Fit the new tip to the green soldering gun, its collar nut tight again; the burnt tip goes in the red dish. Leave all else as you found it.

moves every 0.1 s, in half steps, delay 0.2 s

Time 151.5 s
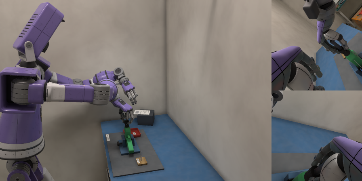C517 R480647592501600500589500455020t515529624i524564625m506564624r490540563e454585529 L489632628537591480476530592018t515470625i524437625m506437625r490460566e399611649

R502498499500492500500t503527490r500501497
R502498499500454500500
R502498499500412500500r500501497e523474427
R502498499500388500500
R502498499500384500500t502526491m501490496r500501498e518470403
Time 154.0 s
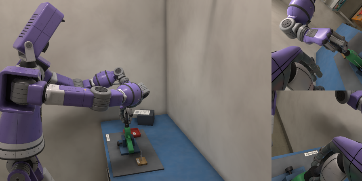C517 R480647591500600501423500564020t514529624i524564625m506564625r490543555e455589524 L490632627537591480476530592018t515470625i524437625m506437625r490460566e399611649

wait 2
Rt501511497i499495498m500495498
R500498500500504500500t500501500i500499500m500499500
R500498500500540500500t500499500i500501500m500501500
R500500500500580500500t500499500i500502500m500502500e518502398
R499500498500598500500t500499500i500502500m500503500
R499500498501598502500t501498500i500503500m500503500
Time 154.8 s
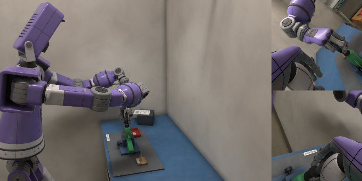C517 R480647592501600500430501572022t514527625i524565625m506564625r490543555e455589520 L489632628537591480476530592018t515470625i524437625m506437625r490460566e399611649

R500498500503590501500t500497500i500503500m500503500
R498500501502582499500
R497500499502578499500t500498500r500498504e502482471
R496500502503580501500r500499505e495520480
R498500501503586501500t501500500i499500500r500500507e487556495
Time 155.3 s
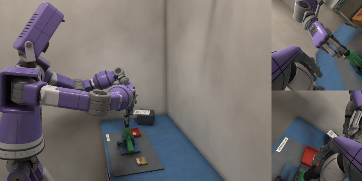C517 R480647591501600499506501600030t514524624i524569625m506569625r490543555e457585499 L489632628537591480476530592018t515470625i524437625m506437625r490460566e399611649

R503500501500594500500t501500500r500499506
R503498501500604500500r500499505
R503502501500612500500r500498503
R503502501499614498500r500499502
R500500500499618498500t500503500i500498500m501498500e490516600
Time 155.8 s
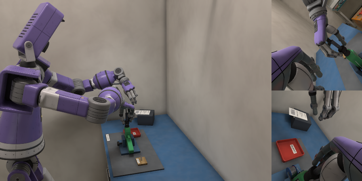C517 R480647591499600500576500564031t515524624i523569625m506569625r490541564e455593500 L489632627537591480476530592018t515470625i524437625m506437625r490460566e399611649

R500500500497618499500t500505500i500496500m501495500
R500500500497612499500t500505500i500496500e475510607
R497500499498574501500t501500500i500495500m500495500
R497502499498530501500t501505499i500499500m499499500
R498502496496468502500t502515496i499495498m499493497r500501498
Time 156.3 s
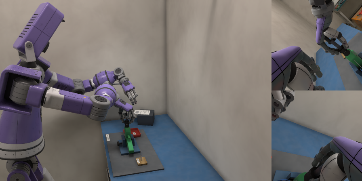C517 R480647592501600501595500469025t514526625i523566625m507566625r490540566e452599523 L489632628537591480476530592018t515470625i524437625m506437625r490460566e399611649

R499500498498416501500t503526492i499491497m499489495r500500497
R501500497500390500500t502527490i499488496m500487494e526478401
R501498497500386500500t501527490i499487496m500487494r500500497
R502498499500386500500r500500497
R502500499500384500500t500526490e511470420
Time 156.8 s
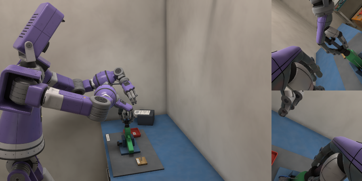C517 R480647592500600501600500504019t517530624i524564625m506564625r490540563e454597514 L489632628537591480476530592018t515470625i524437625m506437625r490460566e399611649

R502498499500392500500t500525491i498489497m499487495r500500497
R500500500500404500500e508460465
R502500499501412502500t499522492i498490496m499488495r500501497
R504498498501418502500t499521493i498491497m500489496
R504498498503420501500t499519494i498492497m500490496r500501498
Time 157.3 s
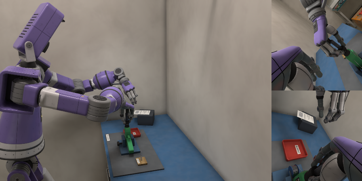C517 R480647592500600499553501585019t516530624i524563625m506564625r490540559e457589497 L489632627537591480476530592018t515470625i524437625m506437625r490460566e399611649

R504498500502420499500r500501498
R503500501500412500500
R503498501500408500500
R503500501501400502500t498520493i499490497m500489495r500501500
R504500503501396502500t499517494i499491497m500490496
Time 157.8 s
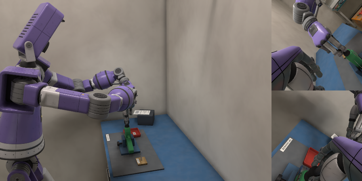C517 R480647591501600499481501598019t516530624i523564625m506565625r490542556e457589502 L489632627537591480476530592018t515470625i524437625m506437625r490460566e399611649

R501498502501424502500t499507498i499496499m500496498
R499498503t500499500i499500500m499500500r500499500
R501500502500526500500t500499500i500502500m500501500r500499500
R501500502500576500500t499499500i500502500m500502500e513508405
R500500500500598500500t499499500i500502500m500503500
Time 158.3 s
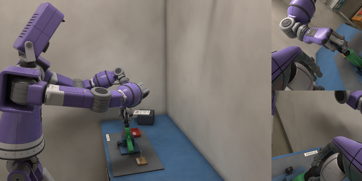C517 R480647591500600500423500564021t516528624i523564625m506565625r490543556e455590523 L489632628537591480476530592018t515470625i524437625m506437625r490460566e399611649

R499500498501598502500t500497500i500503500m500504500
R497500499501594502500
R498498501503588501500i500502500
R498498501502580499500r500499504
R498502501501580502500t500499500r500499505
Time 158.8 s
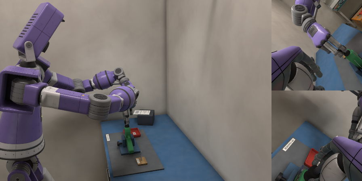C517 R480647591500600499490501600029t516525624i524569625m506569625r490542556e457589501 L489632628537591480476530592018t515470625i524437625m506437625r490460566e399611649

R498500501501584502500r500500507
R500500500502590499500r500499506
R501498502502598499500
R503500501500606500500r500499503
R501500502500614500500
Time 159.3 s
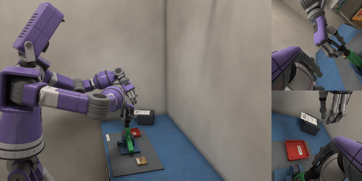C517 R480647591500600500561500579031t516524624i524569625m506570625r490541563e456589497 L489632628537591480476530592018t515470625i524437625m506437625r490460566e399611649

R501500502499618498500t499501500m500499500e487526599
R500500500497618499500t499505500i500496500m500495500
R500500500498614501500
R497502499498582501500m500495500
R497502499496538500500t501499500i500496500m500497500e488500541
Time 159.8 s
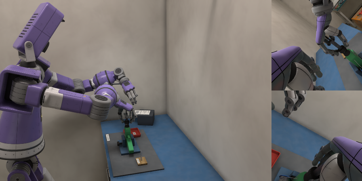C517 R480646592500600502600500491029t515525624i524569625m506569625r490540566e454596517 L489632628537591480476530592018t515470625i524437625m506437625r490460566e399611649

R499502498496480500500t502507499i500499500m500497499
R500500500498424501500t503518495i499494498m500492496r500500498
R499500498500394500500t503528490i498490496m500488494r500500497e527480403
R499500498500386500500t502528489i498489496
R502498499500384500500t501527490i498488496m499487495r500500497
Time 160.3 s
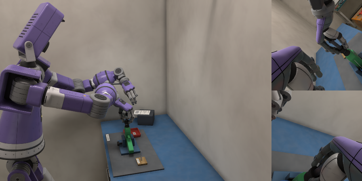C517 R480647592500600500598500479021t515528624i524565625m506564625r490540566e453597521 L489632628537591480476530592018t515470625i524437625m506437625r490460566e399611649

R503498501501384502500m499487495r500500497e511470415
R500498500501392502500
R500498500501402502500r500500497e508460461
R500498500501410502500
R502498499502414499500t500525491r500501497
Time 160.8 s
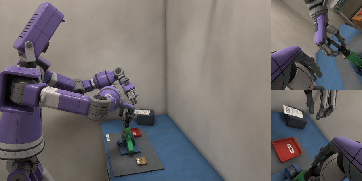C517 R480647591500600499569500572019t516530624i523565625m505564625r490540561e456590499 L489632627537591480476530592018t515470625i524437625m506437625r490460566e399611649

R503498501502420499500
R503498501500420500500
R503498501500416500500t499524491i499488497m500488495r500501499
R501498502501408502500e490540567
R501498502501402502500
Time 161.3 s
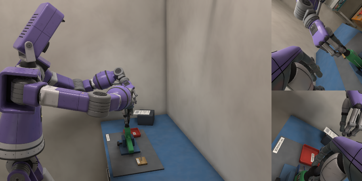C517 R480647591501600499500501600019t516530624i523565625m505564625r490541557e457587499 L489632627537591480476530592018t515470625i524437625m506437625r490460566e399611649

R501500502500396500500t498522492i499489497m501489496r500501499
R499498503500420500500t498521493i499490497
R499498503498460501500t498520493m500490496r500501499
R498498501498488501500t498519494i498492497
Rt498518494m499491496
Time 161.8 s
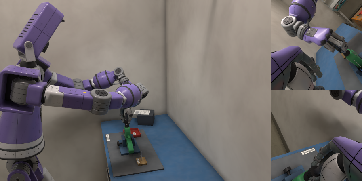C517 R480647591500600501427500568019t515530624i524564625m506564625r490543556e455591521 L489632628537591480476530592018t515470625i524437625m506437625r490460566e399611649

Rt499516495i498494498m500492497
Rt500508498i500497499m500496499
Rt501500500i501500500m501500500
R501500502499526498500t500499500i501501500m500501500
R501500502499568498500t500499500i500502500m500502500
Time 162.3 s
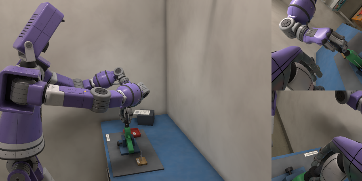C517 R480646591500600500423500564020t514529624i524564625m506564625r490543556e454590524 L489632628537591480476530592018t515470625i524437625m506437625r490460566e399611649

R501502497500596500500t499499499i500503500m500503499e514512385
R498500496501600502500t500498500i500503500m500504500
R499500498501598502500t500497500i500503500
R498498501503594501500r500500501
R498500501503588501500t501499500i499501500m500501500r500498505
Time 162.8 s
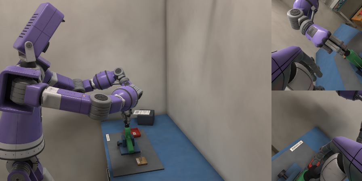C517 R480647591501600499471501596026t514526624i525567625m506567625r490543556e456592505 L489632627537591480476530592018t515470625i524437625m506437625r490460566e399611649

R497502499503586501500m500501500r500497506e497502479
R500500500500588500500t501500500i499501500r500497507
R501500502500594500500r500499505
R501500502502602499500r500500504
R501500502502612499500
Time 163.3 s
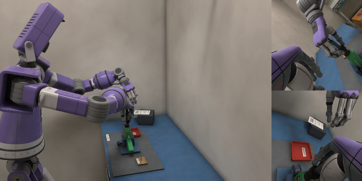C517 R480647591500600499549501587030t515524624i524569625m506570625r490540562e456591496 L489631628537591480476530592018t515470625i524437625m506437625r490460566e399611649

R501500502500616500500e492526586
R501500502497616499500t500502500i500499500m500498500r500500501
R502500499497616499500t500505500i500497500m500495500
R499500498498610501500e472516604
R497502499496574502500t500499500i500496500m500495500
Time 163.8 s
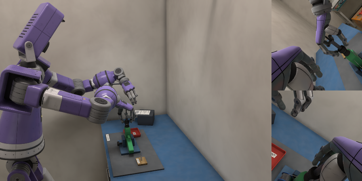C517 R480646592500600502600500507031t515524624i524570625m506570625r490540566e454598513 L489632627537591480476530592018t515470625i524437625m506437625r490460566e399611649

R497502499496528500500t501499500i500496500
R499502498497466499500m500499500
R499500498498416501500t501504499i500501500m500498499
R499500498498392501500t502515496i499496499m500493497r500500498e526478401
R499500498500386500500t502525492i499491497m500488495r500500497
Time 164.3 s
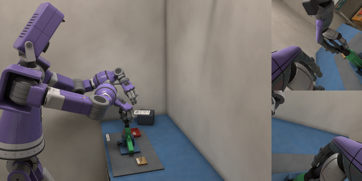C517 R480646592501600501594499465025t515525624i524565625m506565626r490540566e451600525 L490632628537591480476530592018t515470625i524437625m506437625r490460566e399611649

R500500500501384502500t502528490i498488496m500487494
R500498500501386502500t501526491m499487494r500500497e510470418
R500498500501394502500r500500497
R498500501501400502500i499488496e509458463
R500500500501408502500r500500497
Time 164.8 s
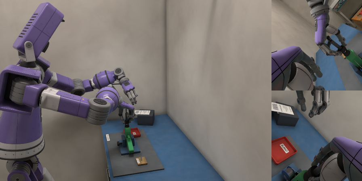C517 R480647591500600499580500561019t516529624i523564625m506563625r490540563e455594501 L489632627537591480476530592018t515470625i524437625m506437625r490460566e399611649

R500498500501412502500
R501498502502420499500m501487495r500501497
R501498502502418499500
R500498500500410500500
R500500500500404500500t501523492i498489497r500501498
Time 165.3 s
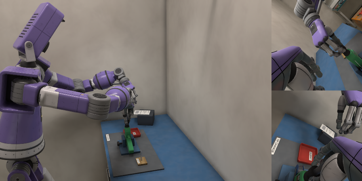C517 R480646591500600499510501600019t515530624i524564625m505563625r490540559e457588498 L490632628537591480476530592018t515470625i524437625m506437625r490460566e399611649

R500500500500400500500
R498500501500402500500t501517495i498492498m500491497r500501499
R498500501500434500500t500506499i499497499m500497499r500500501
R498500501500478500500t500499500i500501500m500501500r500499501
R500500500499538498500i501502500m500502500r500499501e511500448
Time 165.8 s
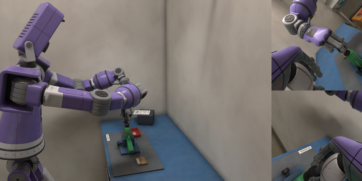C517 R480646592500600500431500573019t515529624i524564625m506563625r490542556e455591519 L490632628537591481476530592018t515470625i524437625m506437625r490460566e399611649

R501500497499582498500t500500499i501503500m500503500
R500500496500600500500t500500499i500503500m500503500
R499500498500598500500t501498500i500503500m500504500
R500500500500592500500i500502500e505476431
R498500501502586499500t500498500i500500499r500500501
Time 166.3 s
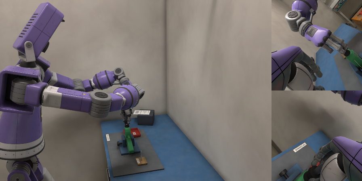C517 R480646591500600500460501592025t515527624i525567625m506567625r490541557e456591508 L489632627537591480476530592018t515470625i524437625m506437625r490460566e399611649

R498500501503582501500t500498500i499500500m500501500r500499504e501488469
R498500501503582501500r500499506
R498500501502586499500i499501501r500499506
R500498500502588499500r500500505
R501498502502598499500
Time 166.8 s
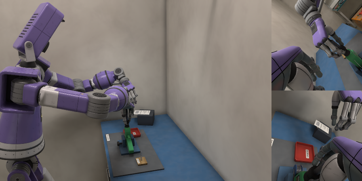C517 R480647591500600499536501593030t515524624i524569625m506570625r490540561e457587497 L489632627537591480476530592018t515470625i524437625m506437625r490460566e399611649

R501500502500608500500i500501500
R501500502500614500500e494524585
R501500502499616498500t500501501i500498500m500498500
R500500500497616499500t500503501i500495500m500495500
R498500501498610501500t500504500m500495500e472518604
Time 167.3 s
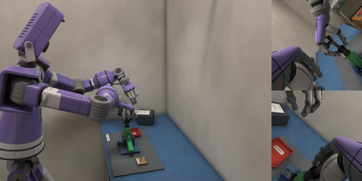C517 R480646592499600501596500528031t515524624i523570625m506570625r490540566e456593508 L489632628537591480476530592018t515470625i524437625m506437625r490460566e399611649

R497502499498574501500t500505500i500495500m500495500
R497502499497528499500t500503500i500499500m500499500
R499502498498468501500t501511497i500496498m500494497r500500499
R499500498498416501500t502520493i499492497m499490495r500500497
R501500497498392501500t502525491i498489496m499487494e527476403
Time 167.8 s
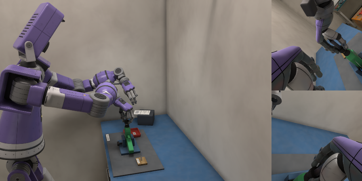C517 R480646592501600501590500456023t515527625i524564625m506565626r490540566e451597527 L489632628537591480476530592018t515470625i524437625m506437625r490460566e399611649

R499498498500382500500t501526491i498489497r500500497
R501498497500382500500t500526491i498488497m500488495r500500497e514470403
R501498497500386500500i499488496
R502498499500394500500t499525491r500500497
R500500500501404502500t499524491r500501497e506462466
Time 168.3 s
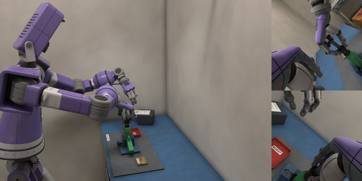C517 R480646592500600500590500544019t517530624i523564625m506564625r490540562e456592505 L489631628537591480476530592018t515470625i524437625m506437625r490460566e399611649

R502500499501410502500t498522492i498489497
R502498499501416502500
R504498498502422499500i498490497m500488495r500501498
R504498500502420499500t499521493m500489496
R503498501500414500500e496534548
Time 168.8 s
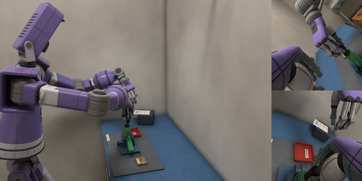C517 R480646591500600499525501597019t516530624i524563625m506564625r490541558e457585497 L489632628537591480476530592018t515470625i524437625m506437625r490460566e399611649

R503498501501406502500t499520493i499490497r500501499e491540570
R503500501501398502500t498519494i499491497
R503500501501398502500t498518494m499489496
R501498502501428502500
R499498503500466500500
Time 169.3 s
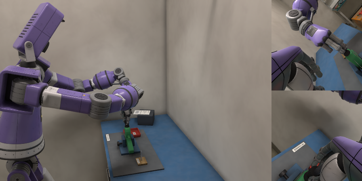C517 R480646591501600500448501585019t516530624i524564625m506565625r490543556e456592511 L489632627537591481476530592018t515470625i524437625m506437625r490460566e399611649

hold
hold
Rt498516495i498493498m500491496
R501500502500506500500t499507498i499497499m500496498
R501500502500542500500t500499500i500501500m500501500
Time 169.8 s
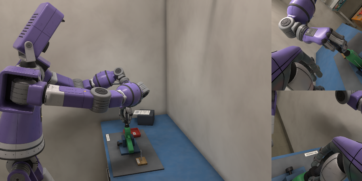C517 R480646591501600500423500564019t516530624i524563625m506564625r490543556e454590524 L489632627537591480476530592018t515470625i524437625m506437625r490460566e399611649

R501500502500582500500t500499500e513512397
R502500499503600501500t500499500i500502500m500502500
R500500500503600501500t500499500i500502500m500502500
R500500500503596501500t500497500i500503500m500504500
R498498501503590501500i500503500
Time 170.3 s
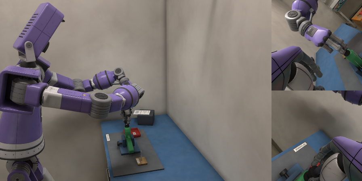C517 R480646591501600499461501592024t516527624i524566625m506566625r490543556e456592508 L489632627537591480476530592018t515470625i524437625m506437625r490460566e399611649

R498500501503588501500i500501500r500500501
R498500501503586501500i500501500r500498505
R498500501502592499500r500499505
R500500500500594500500r500499505
R501498502500606500500t499499500r500499505
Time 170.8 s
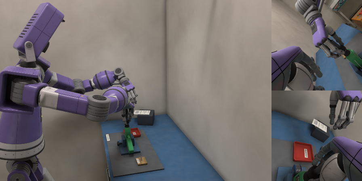C517 R480646591500600500541500591030t516525624i524569625m506570625r490542557e456590496 L489632628537591480476530592018t515470625i524437625m506437625r490460566e399611649

R501500502500612500500r500499505
R499500503499618498500
R500500500499616498500t500504500i500497500m501495500r500500502e482522602
R500500500498618501500t500505500i500496500
R500500500498600501500m500495500
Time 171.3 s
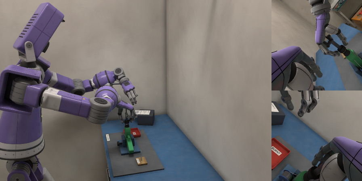C517 R480646592500600501598500521031t515524624i524569625m506570625r490540565e454597510 L489632628537591480476530592018t515470625i524437625m506437625r490460566e399611649

R497504499498560501500t501500500i500496500m500496500
R497502499497504499500t501505499i499499500m500497499
R499502498497444499500t502515496i499495499m500492497r500500498e519486451
R499500498498402501500t502521494i498493498m499491496r500500497
R499500498498388501500t501520494i499492498m499490496
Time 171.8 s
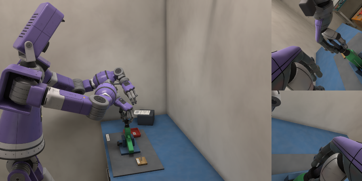C517 R480646592501600501591500458023t515526624i524564625m506565626r490540566e450600526 L489632628537591480476530592018t515470625i524437625m506437625r490460566e399611649

R499500498500386500500t500522493i499491497m499489495r500500497e517476401
R501500497500386500500t500524491i499489496m500488494r500500497
R501500497501388502500t500525491
R500500500501396502500i498489496m500488495r500500497e507466450
R500500500501404502500
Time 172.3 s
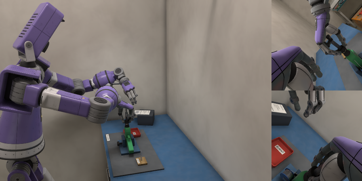C517 R480646592501600500586500551019t516529624i524564625m505564625r490540562e455594503 L489631628537591480476530592018t515470625i524437625m506437625r490460566e399611649

R502500499500410500500e509468491
R504500498502416499500t501523492r500501498
R504500500501416502500
R504500500501414502500
R503500501501408502500r500501498
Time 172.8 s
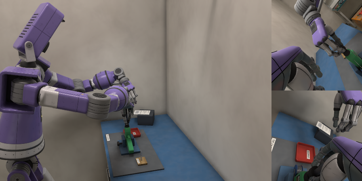C517 R480646591501600499518501598019t515530624i524564625m506565625r490541558e457587497 L489632628537591480476530592018t515470625i524437625m506437625r490460566e399611649

R503500501502404499500
R503500501500396500500
R501500502501412502500t500513496i499494498m500493497
R499500503501448502500t500501500i500499500m500499500r500500501
R501500502500502500500t500499500i500501500m500501500e500494500
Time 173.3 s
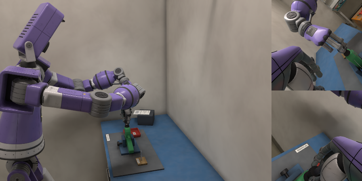C517 R480646591501600500439501579019t515530624i524564625m506565625r490542556e456591515 L489631627537591481476530592018t515470625i524437625m506437625r490460566e399611649

R501500502500558500500t499499500i500502500m500502500e512502428
R500500500500592500500t499499500i500502500m500502500
R499502498501600502500t500498500i500502500m500503500
R500498500503594501500t500497500i500502500
R499498503503588501500i500502500m500502500
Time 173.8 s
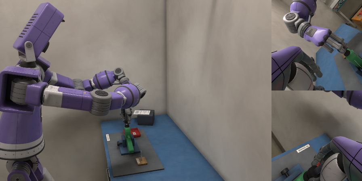C517 R480646591501600499451501587024t515527624i524567625m506567625r490542557e457590510 L489632627537591480476530592018t515470625i524437625m506437625r490460566e399611649

R498500501503584501500r500499501
R497500499503580501500r500498504
R498500501502584499500t500499500r500498506
R498500501500586500500m501501500r500499506
R499500503500592500500i499501500r500500505
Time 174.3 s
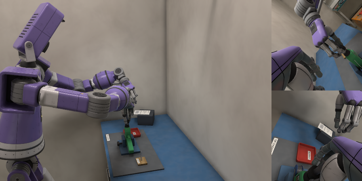C517 R480646591500600500528500596029t515525624i524569625m506569625r490541558e457586496 L489632628537591480476530592018t515470625i524437625m506437625r490460566e399611649

R503500501500604500500
R503500501502612499500r500500502
R501500502500616500500e490524591
R501500502498616501500t500504500i500497500m500496500r500500501
R501500502497618499500m500495500
